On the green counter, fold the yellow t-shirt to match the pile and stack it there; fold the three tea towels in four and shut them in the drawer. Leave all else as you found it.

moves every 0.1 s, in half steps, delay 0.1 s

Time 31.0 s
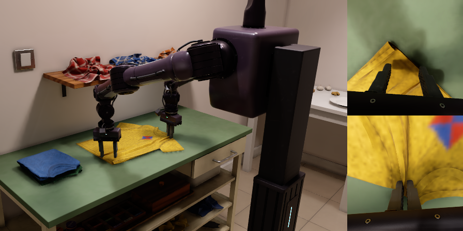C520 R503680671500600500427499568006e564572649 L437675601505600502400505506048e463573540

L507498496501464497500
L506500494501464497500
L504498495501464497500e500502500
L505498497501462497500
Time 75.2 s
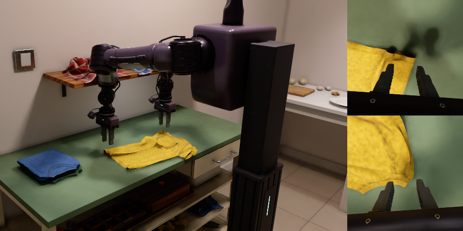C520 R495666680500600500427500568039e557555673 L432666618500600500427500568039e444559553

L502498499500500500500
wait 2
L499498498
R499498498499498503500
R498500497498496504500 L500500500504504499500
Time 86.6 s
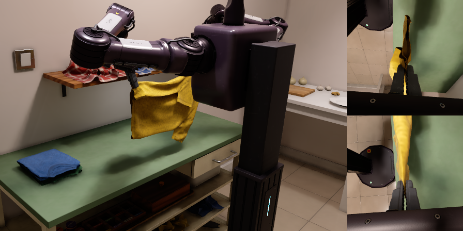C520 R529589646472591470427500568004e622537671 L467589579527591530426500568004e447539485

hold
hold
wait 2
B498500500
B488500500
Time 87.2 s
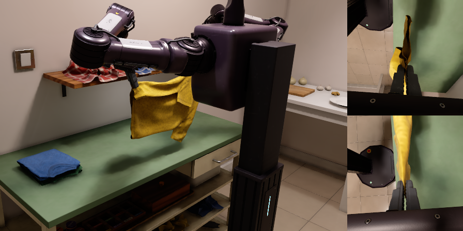C520 R529589646472591470427500568004e622537671 L467589579527591530427500568004e447539485

B472500500
B459500500
B454500499
B458500499
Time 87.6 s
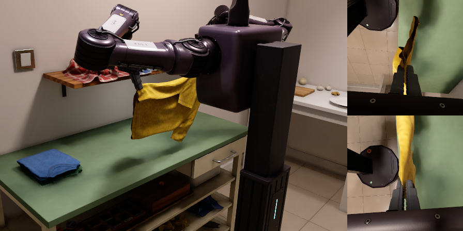C520 R536589640473591470427501568004e630537664 L474589573528591530427500568004e456539477

B470500500
B486500500
hold
hold
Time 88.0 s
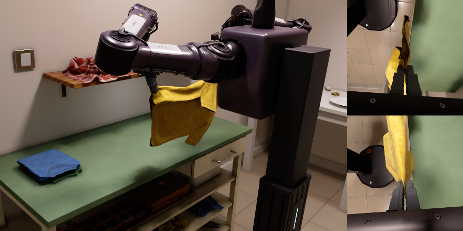C520 R549588628472591471427499568004e640537655 L487588561526591531427499568004e465539469

L498500501499500498500
hold
hold
hold
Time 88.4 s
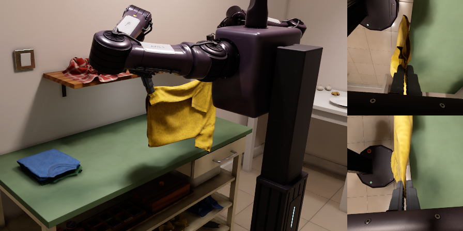C520 R546589631473591470427500568004e639537655 L484589564528591529427501568004e465539469

hold
hold
hold
hold
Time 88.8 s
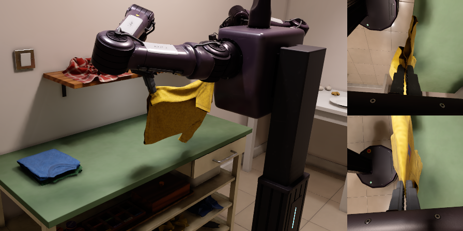C520 R547589630472591470427500568004e639537655 L485589563528591530427500568004e465539469

hold
R505502497 L504502495
R503510498 L502510496
R502522499502500499500 L502522499498500501500
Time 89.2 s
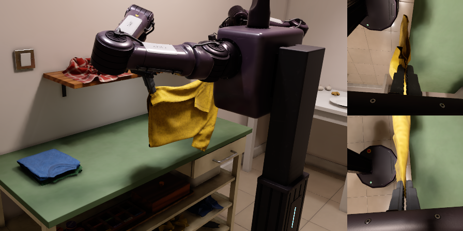C520 R547589630472591471427500568004e640537655 L485589563527591530427500568004e465539469

R502532499 L502532499
R501542497 L502542499
R502548496 L502548496
R505552497 L504552495
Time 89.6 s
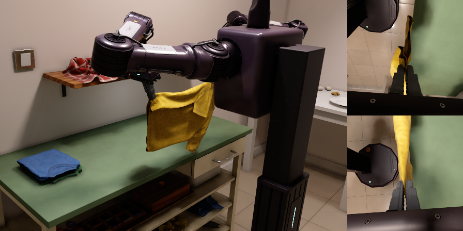C520 R547596630473592471427500568004e640539655 L485596563527592529427500568004e465541469

R503556498502500499500 L504556495499500503500
R503560498 L502560496
R502560499 L501562497
R502558499 L501560497
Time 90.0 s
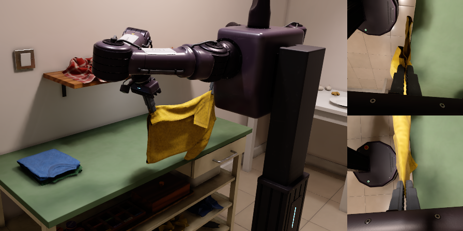C520 R547609629474592471426500568004e639542656 L485609562526592528427500568004e464544469

R503556498502500499500 L502556496498498501500
R505554497 L502552496
R503548498e488504503 L502546496
R502540499e489500505 L502540496e497502507
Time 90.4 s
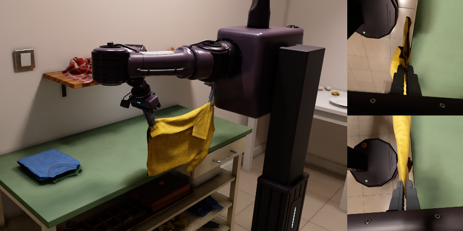C520 R547622629475592472426500568004e638545657 L485622562526592528426500568004e464547470

R500530500503502501500 L501532497499500503500
R498526501504502499500 L497524502
R496522505 L493522504499500503500
R489516512504500499500 L488518510499500506500
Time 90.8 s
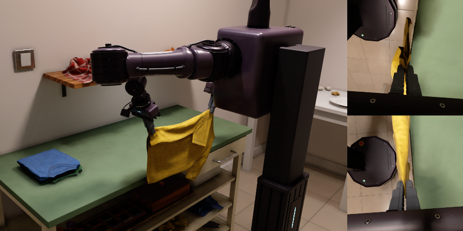C520 R547630629474593473427499568004e636545658 L485630562525593527427500568004e463548471

R482514517504500499500 L482514517499498506500
R477512520504502499500 L477512520
R475512524504502499500 L475512524501500504500
R473512525506500501500 L473512525499500506500
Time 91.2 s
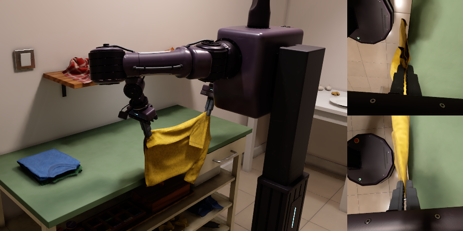C520 R543634633475594476427498568004e631545660 L481634566522594527426498567004e461548476

R472512526506500501500 L472512526499498506500
R472512526504502499500 L472512526499498506500
R472512526504502499500 L473514525501500504500
R473514525506500501500 L473514525501500504500
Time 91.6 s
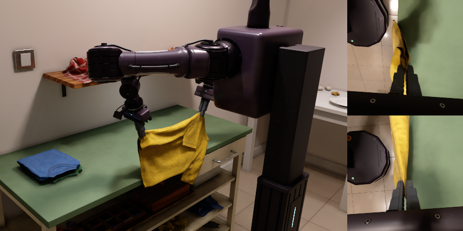C520 R537637639475595479427496568004e624546662 L474637572518595526426496567004e458549483

R475516524506500501500e463496505 L473514525501498504500
R473516525504502499500 L473514525501498504500e491496534
R473514528506502501500 L473516525501500504500
R471514529 L470516527501500504500
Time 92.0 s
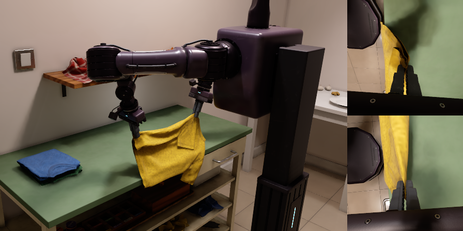C520 R530640645475595483428494569004e616545663 L468640578515595526426494567004e456549489

R471516529504500502500 L470516527501498504500
R468516528506500501500 L468514528502498506500
R468516528506502501500 L468516528
R468514528506502501500 L468516528501500504500
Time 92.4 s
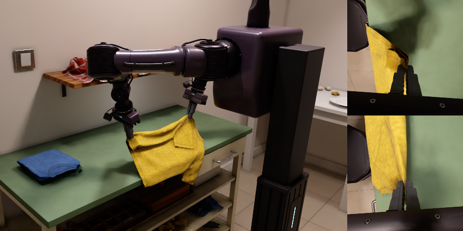C520 R523645652474596486428491568004e609546664 L461644584512596527426491567004e455550496

R471516529 L470516527501500504500
R471516529504500499500 L470516527501498504500
R472516526506502501500 L471516529502498506500
R473516525506502501500 L472514526
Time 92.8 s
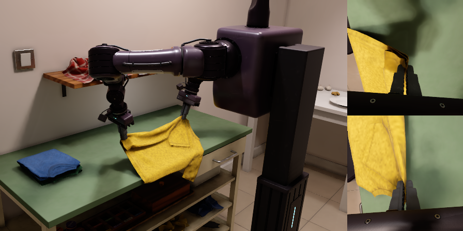C520 R516648658474596489428489568004e601548664 L454648591510596527426489566004e454552504

R474516526506500501500 L472516523501500504500
R472516526506500501500 L473518525499500506500
R472518526 L473518525499498506500
R472520526504502502500 L472520526502498506500e504504543
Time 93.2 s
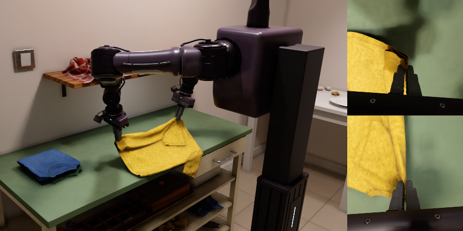C520 R510652664474596492428486568004e594550663 L447653597506596527426486566004e454554511

R471522529506502501500 L470522527e505510547
R473522528506500501500e450514490 L470520527501500504500
R472522526506500501500 L472522526499498506500
R470518524506502501500 L473522525500498507500
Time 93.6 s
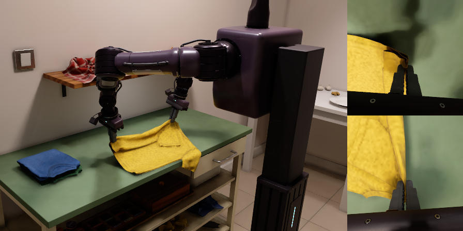C520 R503658670474596495429484568004e586553661 L441658603503596527427484566004e456556519

R477520523504502499500 L475520524
R478516522506502501500 L477516520501498504500
R482512517506500501500 L484512515501498504500
R488508510506500501500 L488508510502500506500
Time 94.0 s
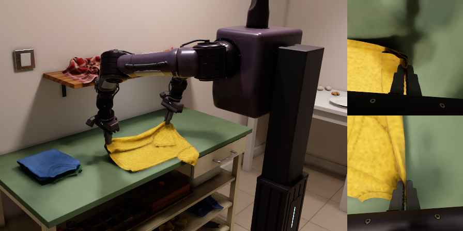C520 R497662676473596498429482568004e578557658 L435663609500596526426482565004e458560528

R494504506 L492504505501500504500
R498502501503500501500
L502498499499500503500
hold
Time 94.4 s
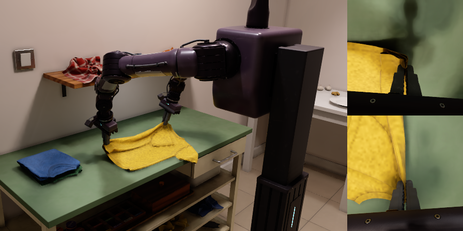C520 R495664678473596501429480568004e576558657 L432664611497596527427480565004e459561530

hold
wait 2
L502498496
hold
hold
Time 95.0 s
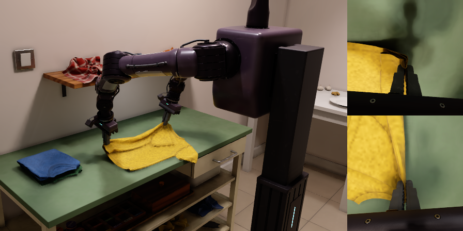C520 R494664678473596501429480568004e576558657 L432664611497596526427479565004e459561530

hold
hold
B506500501
B516500502
B524500502
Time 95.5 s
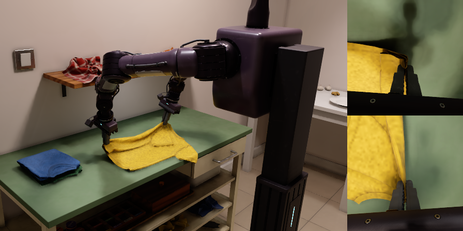C520 R494664679473596501429479567004e575558658 L432663611496596527427479565004e458561531

B525500502
B521500502
B511500502
hold
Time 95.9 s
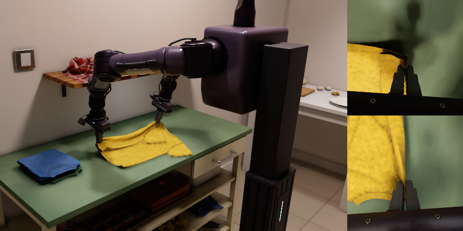C520 R484665686474596500428480567004e566559664 L422665618497597526427480565004e451561537

hold
hold
hold
hold
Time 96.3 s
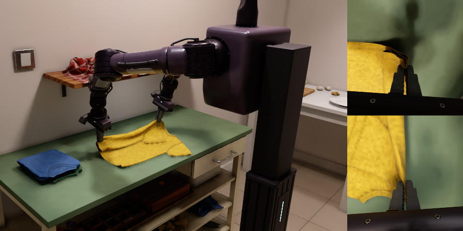C520 R486663684473596501429479567004e567558665 L424663616496596527427479565004e450560536

hold
hold
hold
hold
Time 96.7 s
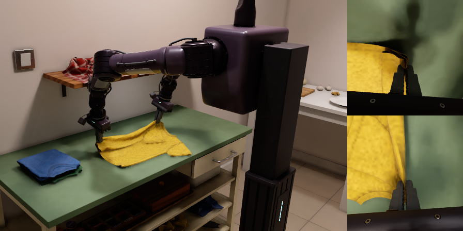C520 R485664685473596501428480567004e566558665 L423664617496596526427480565004e451561537

hold
hold
R500502500 L502502499
R500504500 L501504502
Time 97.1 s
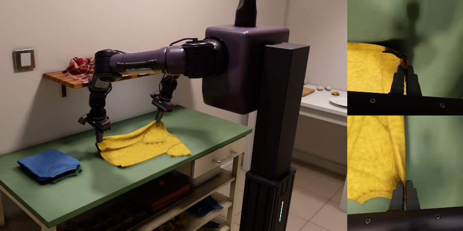C520 R485664685473596501429480567004e566558665 L423664617496596526427479565004e451561537

R500510500500500500500 L499510503500500500500
R501514502499500498500 L501514504499500498500
R499518506 L497516507
R497520507 L496520508
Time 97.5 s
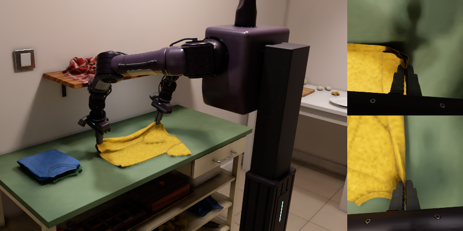C520 R484667686474597500428481567004e564560664 L423667618497597526426481565004e452562539

R497522507500502500500 L496522508500500500500
R497522507 L496522508
R498522508 L494522506500500500500
R499522506500500500500 L496522505
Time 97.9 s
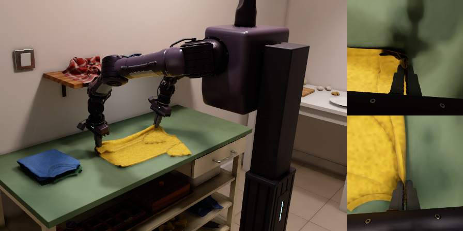C520 R483672688474597500429481568004e561564661 L421672621498597525426481565004e455566544

R499518506 L497518507500500500500
R501514504499500498500 L499514506
R499508503 L499508503500500500500
R500504500 L502504499
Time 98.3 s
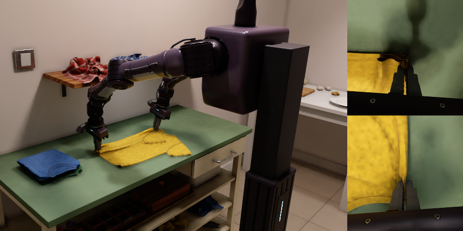C520 R482677690475597499429482568004e557569657 L420677623498597525427482565004e459570550

L503500498500500500500
hold
L502500496500500500500
hold
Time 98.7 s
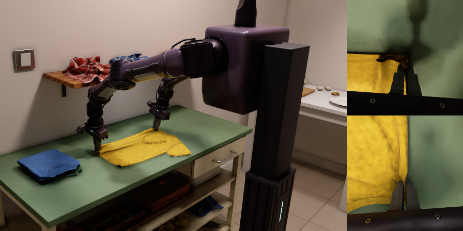C520 R482677690475597499428482568004e555570656 L420677623499597525427482566004e460571552

L503498498
hold
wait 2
R505498497
hold
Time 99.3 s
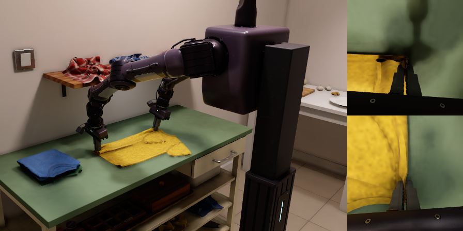C520 R482677690475597499428482568004e555570655 L420677623499597525427482566004e461572552

hold
hold
R503496498500502500510 L502498496500500500510
R503496498500500500506 L502498496500500500506
R503496498500500500500
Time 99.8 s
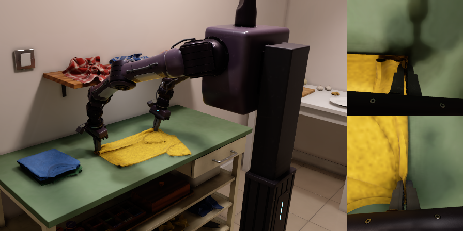C520 R482677690475597499429483568004e555570656 L420677623499597525427483566004e461572552

L504498495
R504496495500500500506 L504496495500500500506
L504494495
R503494498500500500512 L505494497500500500512
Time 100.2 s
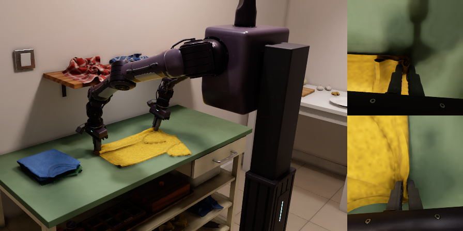C520 R482677690475597499429483568009e556569656 L420677623499597524427483566009e461572552

hold
R503496498500500500513 L503494498
R502496499 L501494497
R500494500501500502500 L499494498501500502500
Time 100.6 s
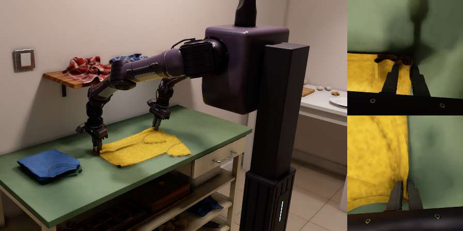C520 R482677690475597499429483568009e555569656 L420677623499597524427483566021e461571553

R497494502504500502500 L498494501502500503500
R496492505505500504500 L495492503505500504500
R494492506503500505500 L493492504505500504500
R494492506503502505500 L495492503503500505500
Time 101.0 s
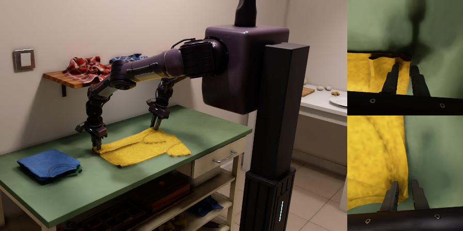C520 R480676691474597501429480568022e555569656 L418676624497596526427480565021e461571552

R495490503505502504500 L498490504503500505500
R500486500505500504500 L499486498505498504500
R506480494502500503500 L504480492
R511474491502500503500 L511474488502500503500
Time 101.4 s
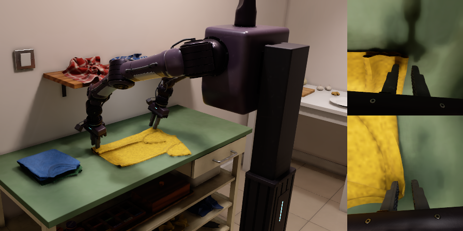C520 R479674693471596504430476567022e557568657 L417674626494595529427476564021e459570550

R514468488 L516468487502500503500
R515468486502500503500 L515470486
R511474488 L512474490503500501500
R509484492501500502500 L509484492
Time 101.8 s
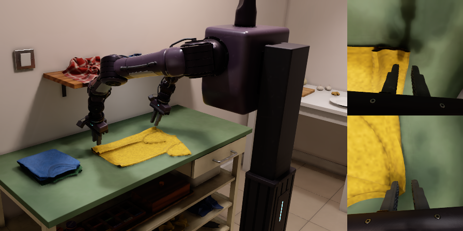C520 R481668691468595505431473567022e564563663 L419668624492595530428474564021e454565542

L504492495501500502500
hold
hold
R503498498
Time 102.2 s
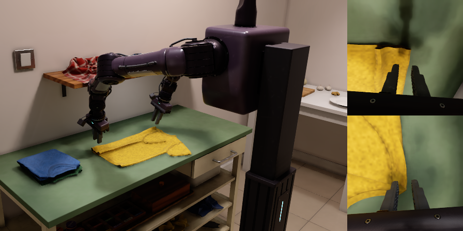C520 R482666690468594506431472567022e566561664 L420666623491595531428472563021e452564540

R507498496 L505498497500500500503
R509498492501500497500 L506498494497500499500
R513500484501500494503 L509498489494500499500
R518500473500500493500 L515500483493500500500
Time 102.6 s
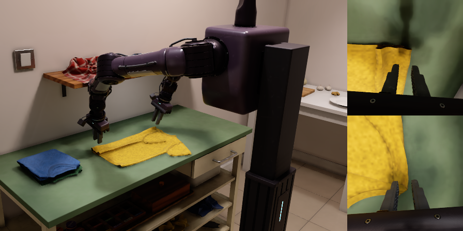C520 R483666689469595506431473567022e567561664 L420666623492595531428473564024e452564540

R526500466500502493500e501492502 L519502478
R529500457e509490506 L526500474496500501500
R536500450501500494500 L531500470494500499500
R542502444500500493500 L533502466494500499503
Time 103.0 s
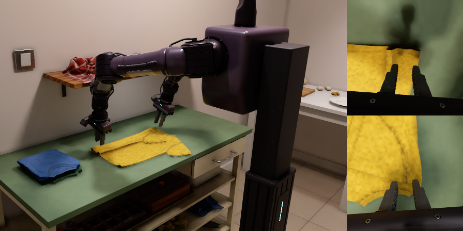C520 R487667682473596506430476567025e569559666 L424667619492596527428476565024e451563537

R541502439499500496503 L535504465494500499500e495494484
R545502434499500496500 L538502463493500500500e495492489
R549502432500500493500 L539502460493500500505
R549504429 L541502461494500499500
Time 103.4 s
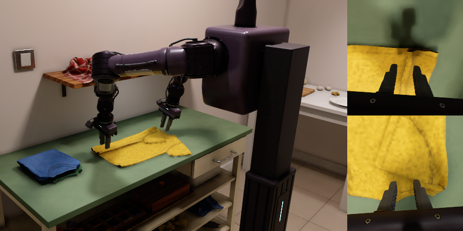C520 R496667669477597507429479567028e575558668 L431668611492597522428479566027e449561532

R550504427499500496503 L540504459494500499500
R553502427498500494500e506500501 L540502459496500501500
R551504428500500493500 L541502461496500501500
R548504430501500494500 L540502462494498499500
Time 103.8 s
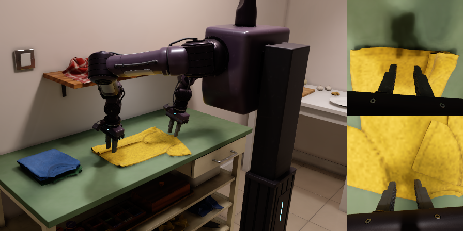C520 R507668653481598506428482567031e579558669 L440668603492598518428482567029e448561526

R547504433498500494500 L538504463494500499503
R546504436498500494500 L536504464494500499500e498496494
R543502441501500494503 L535502465494500499504
R537502447501500494500e481506493 L531500470494500499500
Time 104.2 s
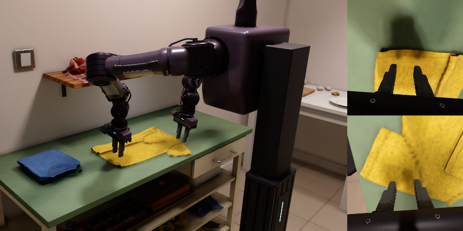C520 R517669639485599506428485567031e580560669 L448669594492599514427485567033e447560522

R533502452498500494505 L527502472493500500500
R527502461498500494500 L521502477493500500500
R522500471501500494500 L518502483494500499500
R516500480501500494500 L513500487494500499503
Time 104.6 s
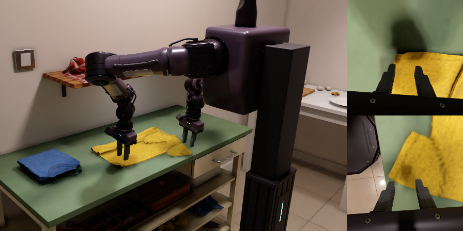C520 R525670628490599506427488568036e577561668 L454670589493599510427488567033e447560520

R509500489499500496500 L509498492496500501500
R504500495 L505498497
hold
R502498499
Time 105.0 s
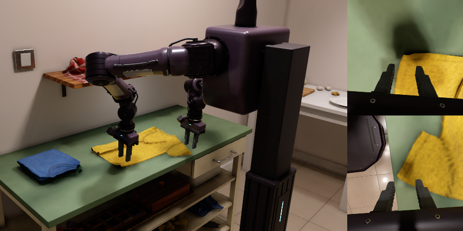C520 R527670626493600507427490568036e575562668 L455670587493599507427490568036e447560521

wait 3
R501500502 L500500500
hold
L503498501
L503498501
